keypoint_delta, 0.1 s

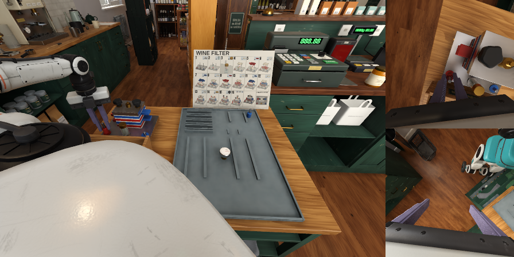R 482 89 -254, 0 100 0, -59 0 81, 128. L -376 441 514, 0 100 0, 93 0 38, 21. Base. Head 54 41. Camera 507, 0 66 75, 100 0 0

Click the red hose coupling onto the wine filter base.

R499499502500500500500501500 L500515501481500490519500506 B500500500
